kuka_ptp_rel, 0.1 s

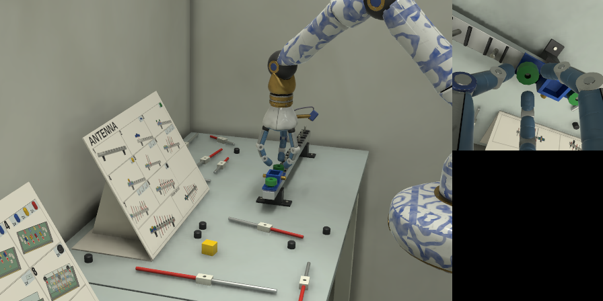R joints 14 38 -9 94 7 49 -116, 527 -176 105, -1 0 -100, 0 100 0, 36, tips 0 -26 147, 23 13 147, -22 13 147. Torso joints 593. Base. Camera 198 1488 713, 26 -91 -33, -96 -28 2

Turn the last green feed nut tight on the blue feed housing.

PTP_REL {A1 1.72, A2 -0.16, A3 2.47, A4 -0.06, A5 -2.14, A6 0.05, A7 -7.83}
GRIP(25.6)
